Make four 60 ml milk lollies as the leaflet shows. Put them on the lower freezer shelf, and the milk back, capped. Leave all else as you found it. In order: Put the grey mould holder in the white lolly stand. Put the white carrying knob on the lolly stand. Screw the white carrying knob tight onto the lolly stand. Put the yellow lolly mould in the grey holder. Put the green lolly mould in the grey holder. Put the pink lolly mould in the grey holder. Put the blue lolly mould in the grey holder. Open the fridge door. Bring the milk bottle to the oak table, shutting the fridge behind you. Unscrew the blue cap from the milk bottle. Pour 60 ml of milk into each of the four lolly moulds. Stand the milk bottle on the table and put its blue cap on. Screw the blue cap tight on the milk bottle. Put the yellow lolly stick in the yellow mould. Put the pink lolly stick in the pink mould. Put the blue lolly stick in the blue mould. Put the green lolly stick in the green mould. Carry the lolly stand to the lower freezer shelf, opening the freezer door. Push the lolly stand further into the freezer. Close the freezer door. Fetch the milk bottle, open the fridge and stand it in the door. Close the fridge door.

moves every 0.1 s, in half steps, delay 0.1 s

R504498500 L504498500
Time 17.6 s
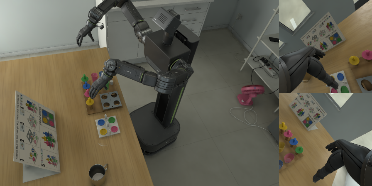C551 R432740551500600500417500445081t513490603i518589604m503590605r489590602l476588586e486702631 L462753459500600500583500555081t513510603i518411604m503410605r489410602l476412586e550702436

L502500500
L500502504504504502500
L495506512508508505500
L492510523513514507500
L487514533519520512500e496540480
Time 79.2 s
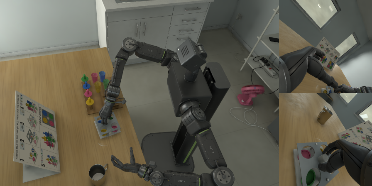C551 R476797438500600501462501408031t513518604i520560605m505561605r492534553l482533549e503722525 L501758368454499589589500546081t513510603i518411604m503410605r489410602l476412586e615749339

R499500506498394500500t500505500i500496500m500495500
R504498504496388500500t500505500i500496500m500495500
R504496500496402500500t500504500i500496500m500495500
R504496500496428500500t500504500i500501500m501500500
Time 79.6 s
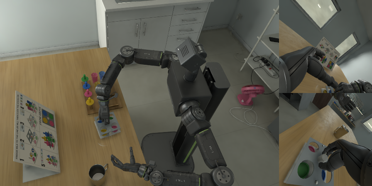C551 R475796438500600500522500403023t513522604i520558605m505557606r492534555l482533550e501741525 L501758368454500589589500546081t513510603i518411604m503410605r489410602l476412586e615749339

R504496502498460500500t500501500i500500499m500499500
R504496504500482500500t500510497i499496499m500495498r500500499l501500499
Rt501517494i499491498m500491496r500500497l501500498
R502500502500502500500t501515495i499493499
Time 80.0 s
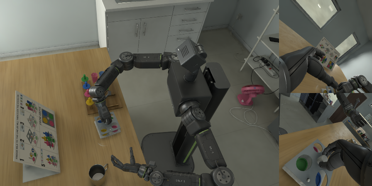C551 R476796438501600499553498415019t513524605i520556604m505556606r492534555l482532549e501745518 L501758368454500589589500546081t513510603i518411604m503410605r489410602l476412586e615750339

R502500500500516500500t501515495i499493498m500490496l501500498
R502502502500536500500m499491497r500500498l501500498
R502500502500560500500r500500498e502476544
R502500502500578500500r500500498l500500498
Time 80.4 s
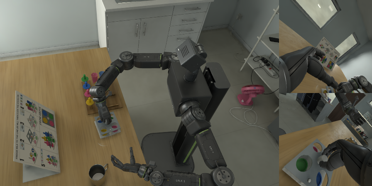C551 R476796438501600499545499411017t513525604i519554604m505555605r492534552l483533547e501745520 L501758368454500589589500546081t513510603i518411604m503410605r489410602l476412586e615749339

R500500502500586500500t501517494i499493498r500500498l500500498
R500500502498586500500t501519493i499492498m500490496r500500498
R500500502498576500500t501521492i499490497m500489495r500501498l500501499
R502500502498562498500l500501499
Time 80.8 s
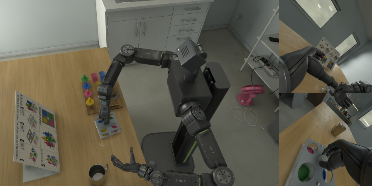C551 R476796438500600500498500400016t513525604i519554604m505555605r492533549l482533545e502737528 L501758368454500589589500546081t513510603i518411604m503410605r489410602l476412586e615750339

R502500502498538498500e502460496
Rm500489496r500501499l500501499
Rt501518494i499492498m500491497
Rt501515495i499494498
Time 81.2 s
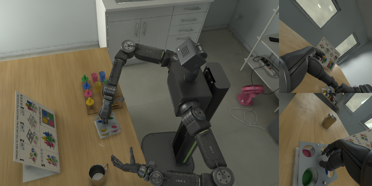C551 R476796437501600499470499405016t513526604i520554604m505555605r492534548l482534544e502729528 L501758368454500589589500546081t513510603i518411604m503410605r489410602l476412586e615749339

Rt501518494i499492498m500490496r499501499l500501499
R502500502500504500500t501521492i498490497m500488495
R502502502500516500500
R502502502500530500500r500501500
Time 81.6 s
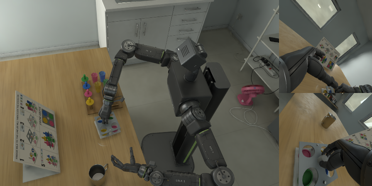C551 R476796438501600499468499405016t513526604i520554605m505555605r491536547l482535542e502729528 L501758368454500589589500546081t513510603i518411604m503410605r489410602l476412586e615749339

R502502502500538500500t502521492
R502502502502542500500e501480486
R502502504502542500500
R502502504500544500500
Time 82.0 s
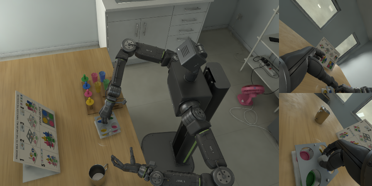C551 R476796437500600499448499415016t513526604i519554605m505555605r491536547l482535542e503725527 L501758368454500589589500546081t513510603i518411604m503410605r489410602l476412586e615749339

R502502502500544500500
R500502502500544500500e498500484
R500502502500544500500
R502502502500542500500
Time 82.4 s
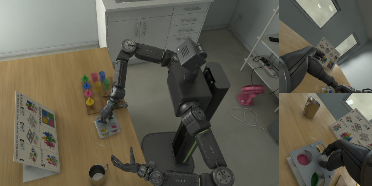C551 R476796438500600499428499431016t513526604i519554605m505555605r491536547l482535542e502725525 L501758368454500589589500546081t513510603i518411604m503410605r489410602l476412586e615749338

R502502502500542500500
R502502502500544498500
R502502502500544498500
R502502502500544500500e497504466
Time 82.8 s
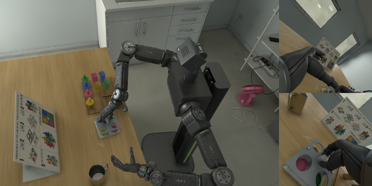C551 R476796437500600498412500452016t513525604i519554605m505555605r491536547l482535542e502725521 L501758368454500589589500546081t513510603i518411604m503410605r489410602l476412586e615749339

R502502502502544500500
R502502504502544500500
R502502504500542498500
R502502504500542498500e500502462
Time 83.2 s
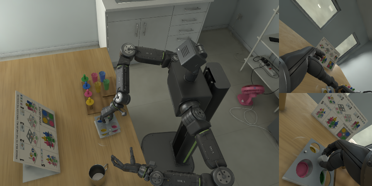C551 R475796437500600499403500476016t512525604i520554605m505555605r491536547l482535542e502726516 L501758368454500589589500546081t513510603i518411604m503410605r489410602l476412586e615749339

R502502502500544498500e504486456
R504502504502544500500e507478448
R504502504502544500500e509474447
R504502504502544498500e511474447
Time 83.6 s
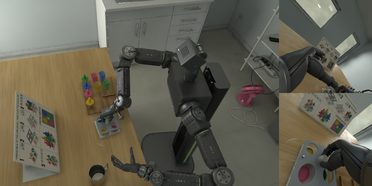C551 R475796437500600498400500502016t511526604i520553605m505555605r491536547l482535542e502724510 L501758368454500589589500546081t513510603i518411604m503410605r489410602l476412586e615750339

R504502504500544498500t506521492e513474445
R504502504500540498500e513480449
R504502504500528500500
hold
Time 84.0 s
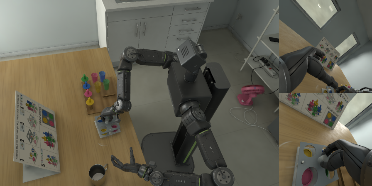C551 R475796437500600498404500526016t510526604i520553604m506556605r491536547l482535542e504719501 L501758368454500589589500546081t513510603i518411604m503410605r489410602l476412586e615750339

Rt508521492
R502498502500498500500
hold
Rt510521492
